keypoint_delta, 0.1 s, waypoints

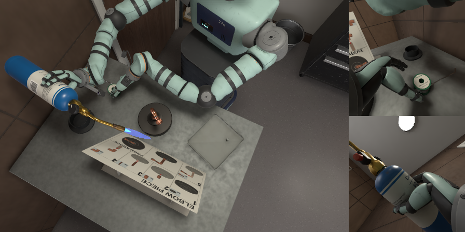R -370 588 275, -45 -26 -85, 12 -97 23, 64, tips 13 3 104, 17 82 106, 3 78 106. L -269 894 449, -47 85 25, 46 0 89, 78, tips 13 6 104, 18 -84 105, 3 -85 105. Base. Camera 979, -1 95 32, 100 1 0

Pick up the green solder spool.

R502498499500485505498513498t502545489i500484502m501484499 L501499500497501497501501505t500500501i501499501m500500500 B501500500
